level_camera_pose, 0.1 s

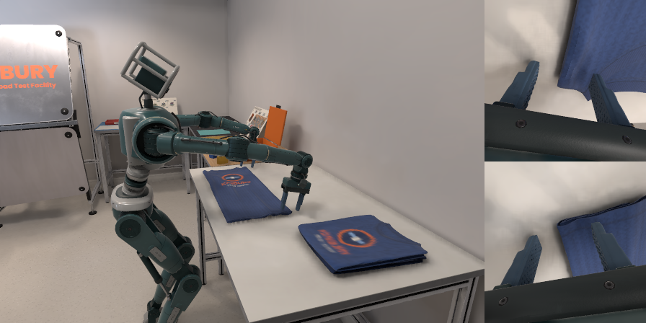R 199 552 1194, -22 97 -6, -94 -23 -27, 61. L 25 551 1799, -21 98 -5, -94 -22 -27, 61. Base. Camera 581, 0 28 96, 100 1 0
R550638549478597494406477473061 L506638700479598495406478473061 B500500500

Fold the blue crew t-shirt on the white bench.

R552637549483598496405482473061 L509637701484599496405483473061
